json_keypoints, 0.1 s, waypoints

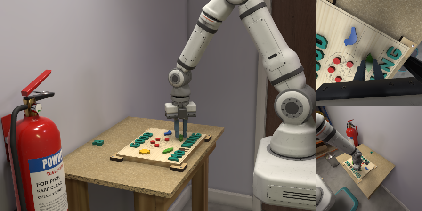R 462 -85 40, 0 0 -100, -90 -44 0, 18. Base. Camera 92 1282 579, 30 -91 -29, -95 -31 -3
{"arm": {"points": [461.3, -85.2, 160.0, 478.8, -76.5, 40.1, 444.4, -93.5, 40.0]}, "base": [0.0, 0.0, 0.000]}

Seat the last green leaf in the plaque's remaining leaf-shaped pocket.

{"arm": {"points": [461.1, -85.2, 159.8, 470.5, -80.6, 39.8, 452.6, -89.5, 39.7]}, "base": [-0.2, 0.0, 0.000]}
